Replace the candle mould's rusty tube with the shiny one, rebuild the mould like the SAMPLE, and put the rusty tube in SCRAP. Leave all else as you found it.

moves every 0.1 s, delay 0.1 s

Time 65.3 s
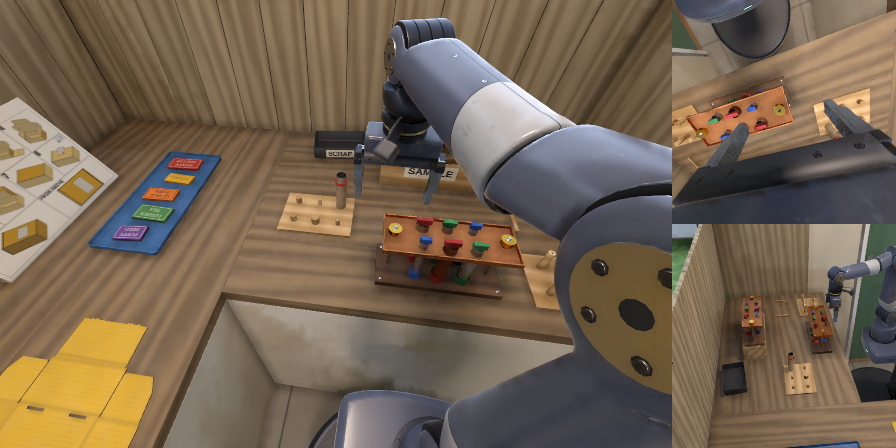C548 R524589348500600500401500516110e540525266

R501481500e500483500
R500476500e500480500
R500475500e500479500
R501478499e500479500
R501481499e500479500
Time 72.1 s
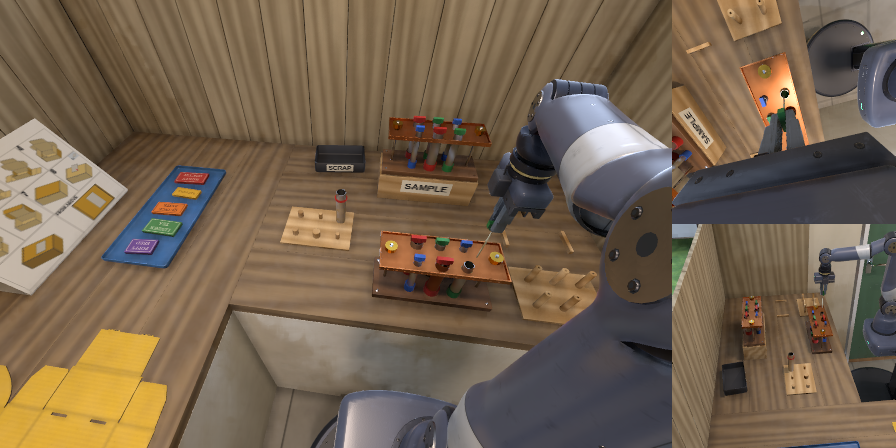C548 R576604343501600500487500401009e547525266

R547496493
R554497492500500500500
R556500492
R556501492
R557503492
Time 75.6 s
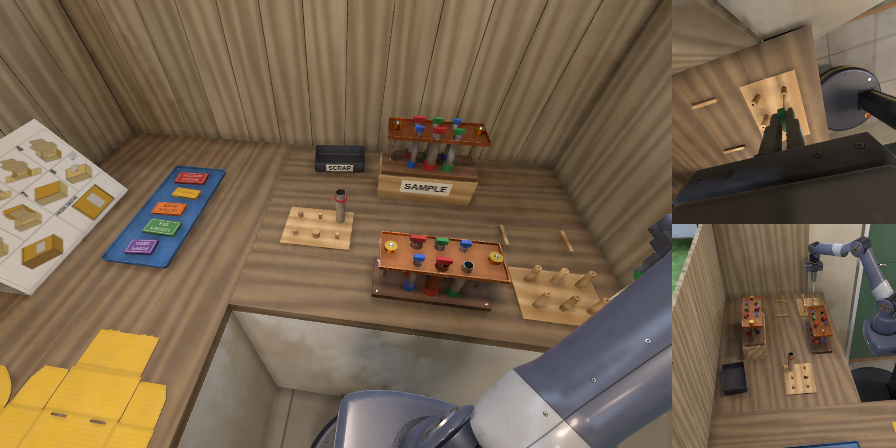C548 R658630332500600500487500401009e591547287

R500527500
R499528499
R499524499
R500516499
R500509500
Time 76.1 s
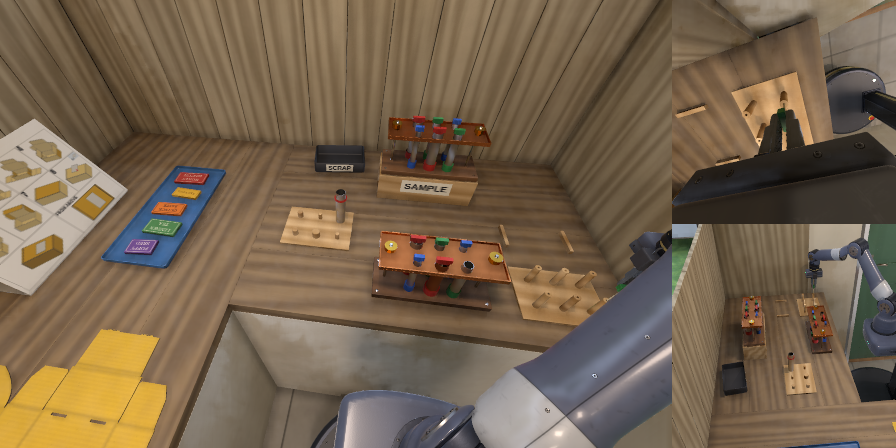C548 R658643332500600500487500401009e594550289

hold
hold
R499501500500500500517
hold
hold
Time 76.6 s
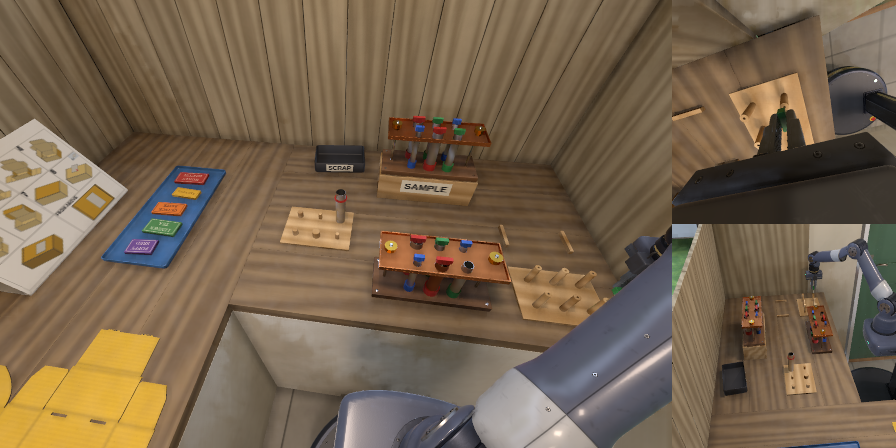C548 R658646332500600500487500401015e595551289

hold
R500496499
R500486499
R498474500
R490465502
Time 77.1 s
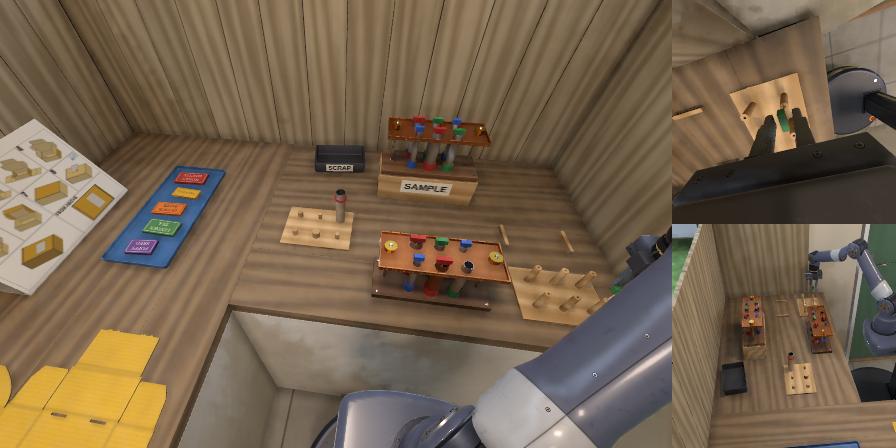C548 R659646332500600500486500401026e596552289

R480462506
R467469510
R456479513
R450489515
R448495516
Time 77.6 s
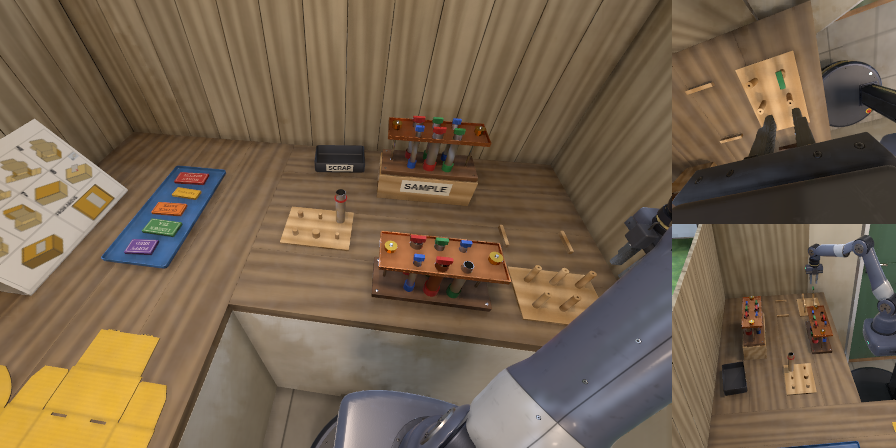C548 R644628336500600500487500401026e583541286

R449497515
R448497515
R448497516
R449497516
R448497516
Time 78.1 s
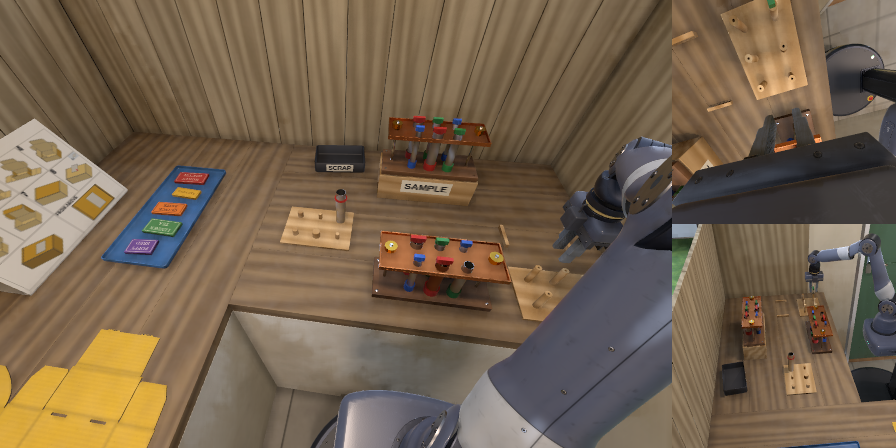C548 R617626345500600500487500401026e568534285

R448497516
R448498516
R449499515
R453505514
R459511512
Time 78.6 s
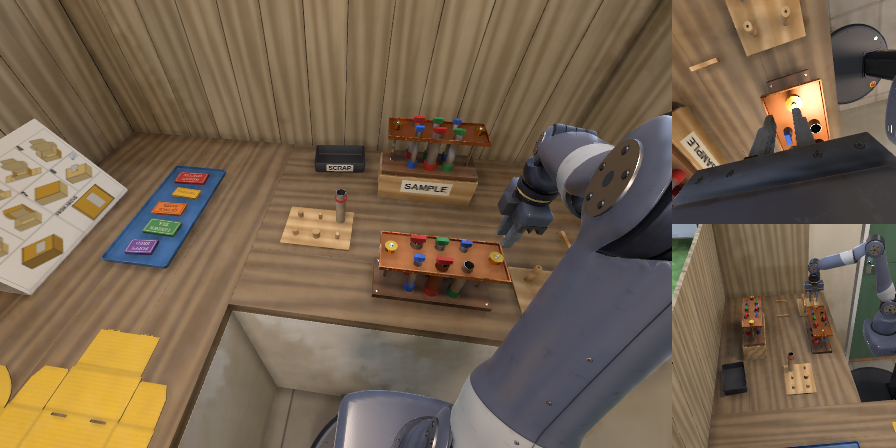C548 R589625353500600500487500401026e556531284

R472517509
R485521504
R495519501
R499515500
R500508499
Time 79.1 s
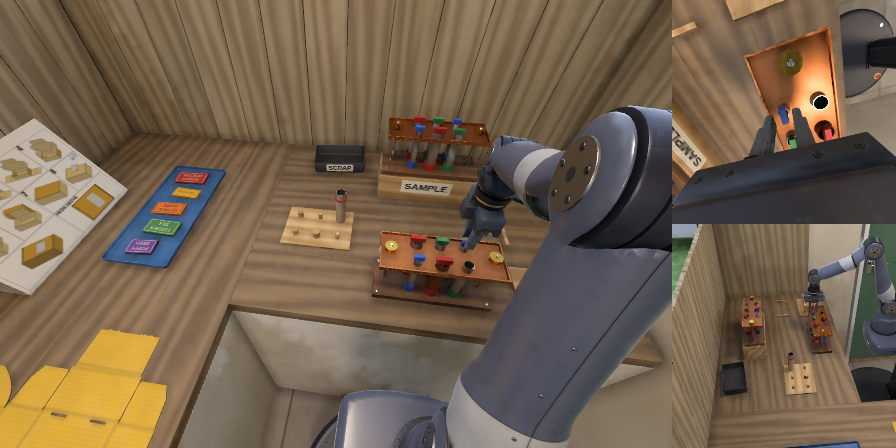C548 R575634357500600500487500401026e553532289

hold
hold
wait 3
R501500499
hold
R501500499
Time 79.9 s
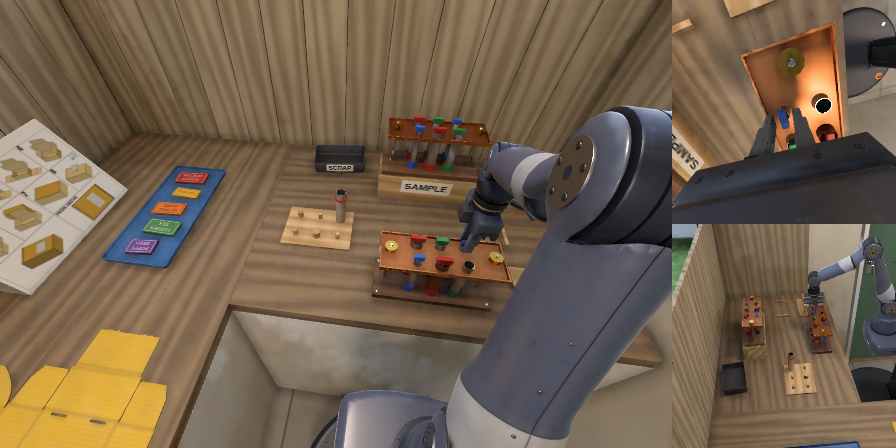C548 R575636357500600500487500401026e554533289

hold
hold
R500499500500500500481
hold
hold
hold
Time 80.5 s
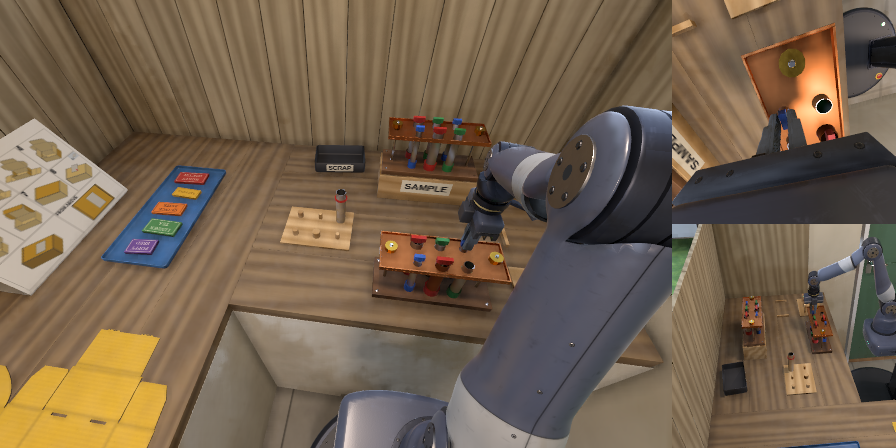C548 R576636357500600500487500401010e554533290

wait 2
R500498499
R500488499
R500476499
R501464499
R501455499
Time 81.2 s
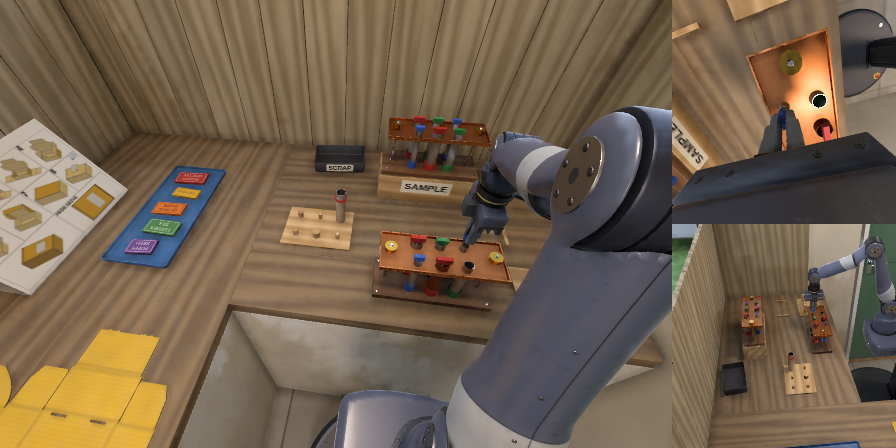C548 R576630357500600500487500401009e553532287

R500451500
R500452500
R500462499
R500474499
R500487499
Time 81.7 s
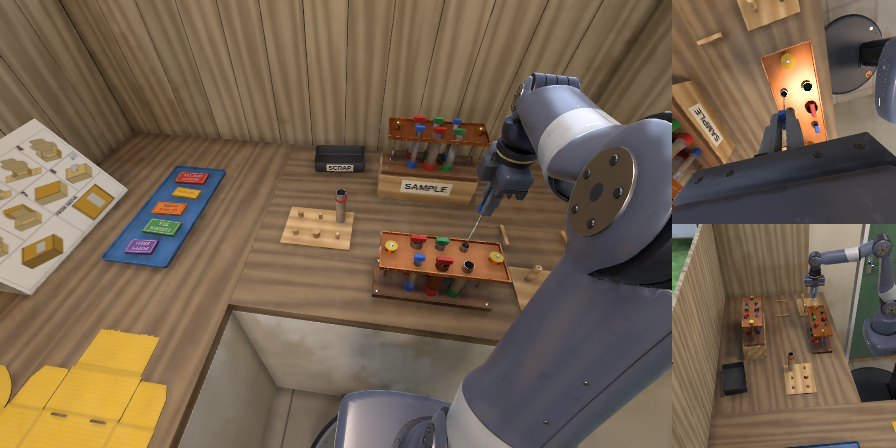C548 R576608357500600500487500401009e551528279

hold
hold
hold
R512499499
R525498498
R538497496
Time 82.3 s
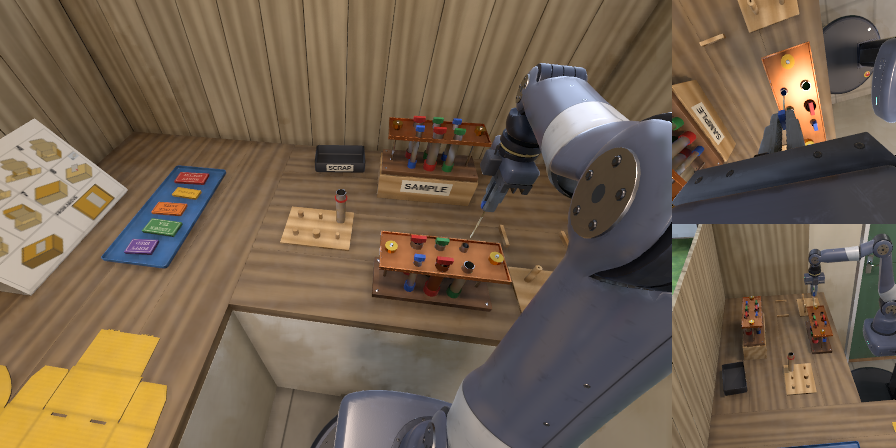C548 R577604357500600500487500401009e551528279

R546496495
R550497495
R551500495
R551501495
R552502495
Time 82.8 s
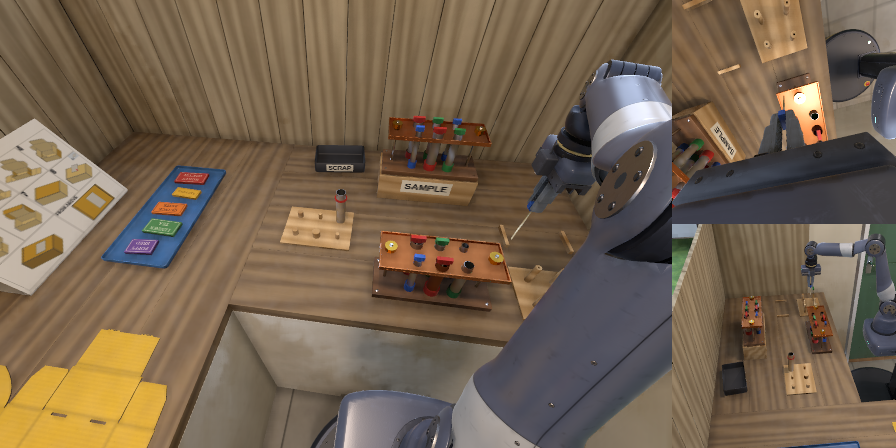C548 R601603355499600500487500401009e560531284

R552503495
R551504495
R550504495
R550505495
R550509495
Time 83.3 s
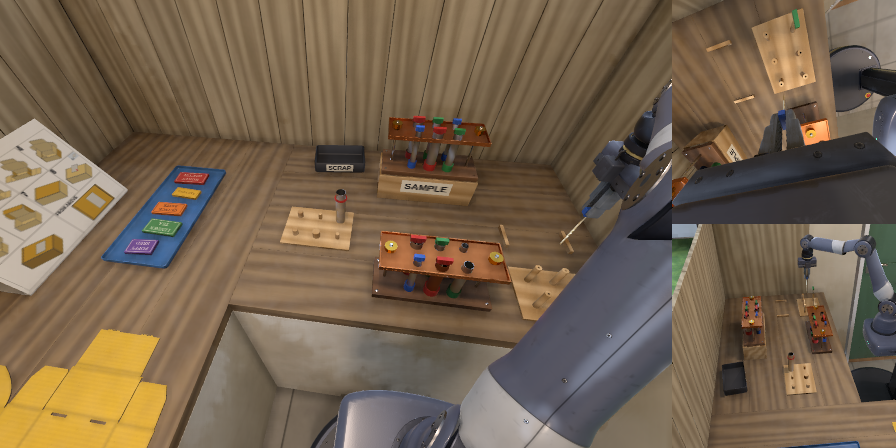C548 R626605353499600500487500401009e574539290

R548514495
R543521495
R537528496
R527531497
R517530498
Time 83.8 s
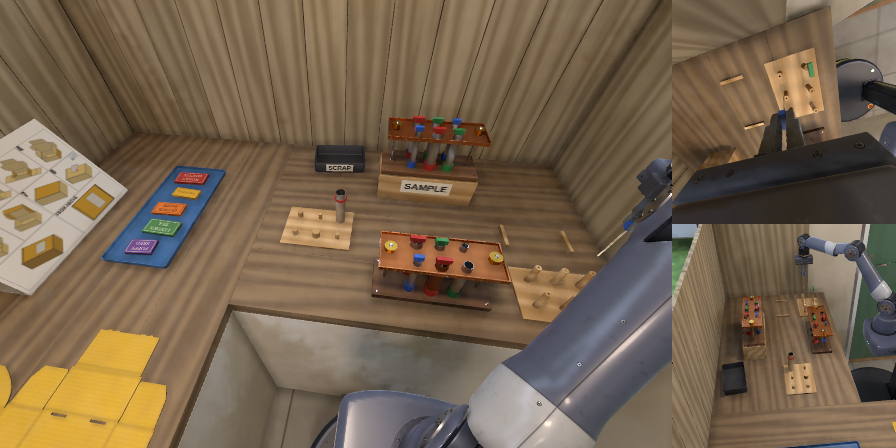C548 R654615351499600500487499401009e591552296

R509524498
R504517498
R501508499
hold
hold
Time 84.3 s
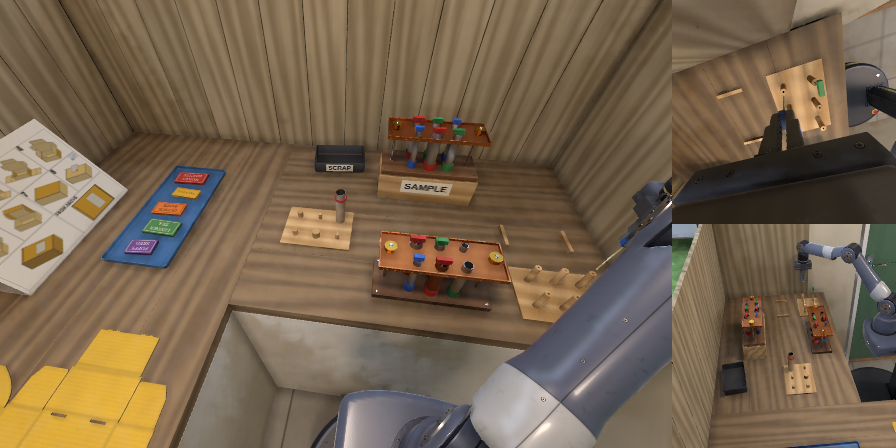C548 R661628350500600500486500401009e596558297

hold
hold
hold
R498499499
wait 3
R502503499
R504508499
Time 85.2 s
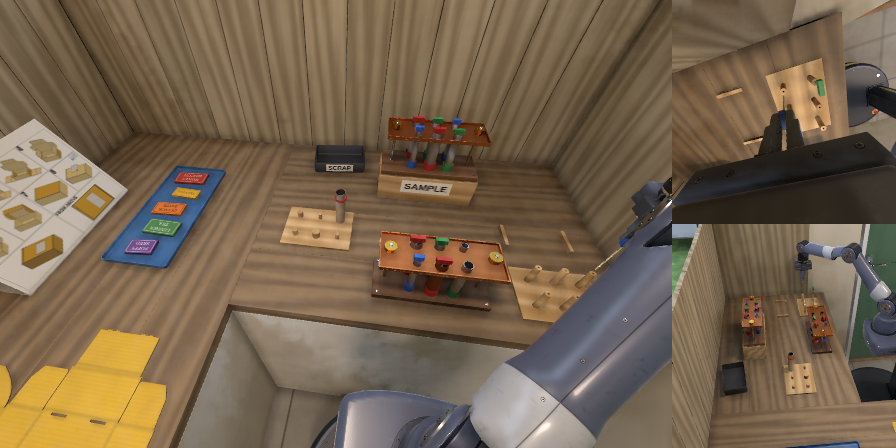C548 R659626351500600500487500401009e595556297

R503510499
R500509499
R499509499
R499511499
R499519499
